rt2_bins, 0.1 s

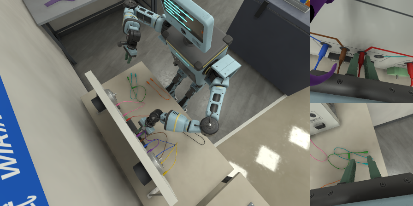R 406 -296 253, 42 -4 -91, -8 -100 1, 30. L 654 199 146, 73 -1 -69, 0 -100 1, 16. Base. Camera 657 403 1133, -22 -30 -93, -80 60 -1

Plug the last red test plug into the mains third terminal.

0 128 128 128 128 128 128 186 128 128 128 128 128 128 185 128 128 128
